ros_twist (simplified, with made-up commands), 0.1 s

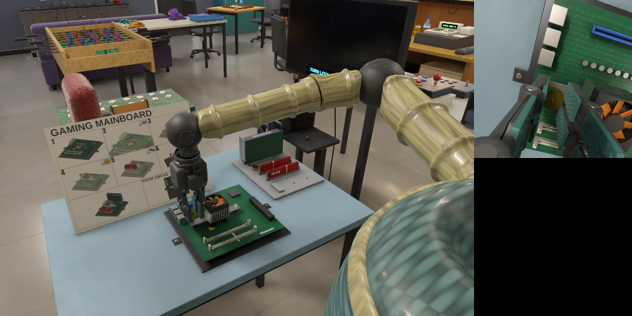R 704 20 82, -1 0 -100, 0 -100 0, 21. Base. Camera 15 281 651, 75 -44 -49, -51 -86 -1

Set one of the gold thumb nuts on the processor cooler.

twist: {linear: {x: 0.001, y: -0.001, z: -0.016}, angular: {x: 0.00, y: 0.00, z: 0.00}}
gripper: {position: 0.012}
cmd_vel: {linear: {x: 0.000, y: 0.000}, angular: {z: 0.00}}
